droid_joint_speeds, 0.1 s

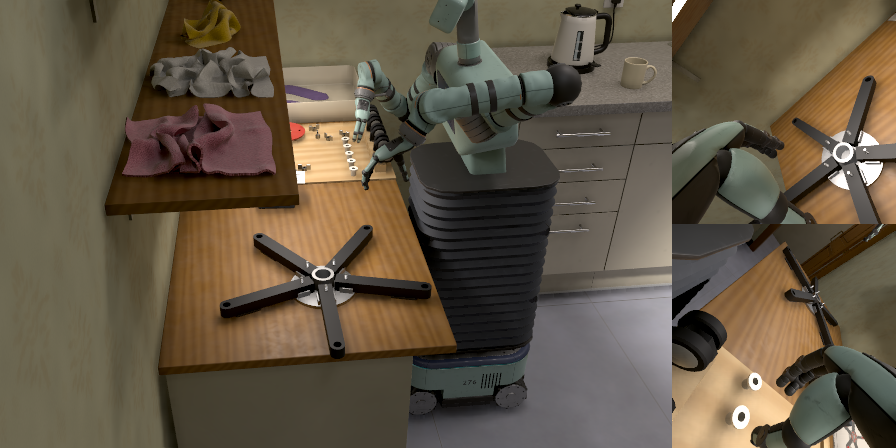R joints 16 35 0 144 107 -122 14, 339 -185 120, 18 -4 -98, 25 97 0, 44, tips 13 11 105, 18 67 106, 4 68 105. L joints 63 142 -57 125 -82 51 -172, 360 466 313, 0 0 -100, -98 -18 0, 81, tips 13 10 103, 18 -89 104, 3 -90 105. Torso joints 213. Base. Camera 618 1912 1123, -8 -84 -54, -100 10 0

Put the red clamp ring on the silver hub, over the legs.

[0.00, 0.00, -0.01, 0.00, 0.00, 0.00, 0.01, 0.45, 0.000, 0.000, 0.000, 0.000, 0.000, 0.000, 0.000, 0.000, 0.000, 0.00, 0.00, -0.01, 0.00, 0.01, 0.00, -0.01, 0.00, 0.000, 0.000, 0.000, 0.000, 0.000, 0.000, 0.000, 0.000, 0.000, 0.000, 0.000, -0.092, 0.00]
